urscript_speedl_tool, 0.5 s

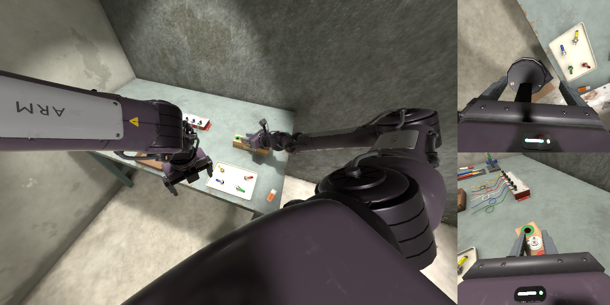R 89 593 567, -60 51 62, 72 0 70, 33. L -115 444 225, 0 100 0, 85 0 53, 110. Camera 1474, 0 79 61, 100 0 0

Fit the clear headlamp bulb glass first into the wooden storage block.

speedl(in_tool([0.067, 0.000, -0.105, 0.00, 0.00, 0.00]), a=5) # right
rq_move(179) # right
speedl(in_tool([0.000, 0.000, 0.000, 0.00, 0.00, 0.00]), a=5) # left
rq_move(0) # left
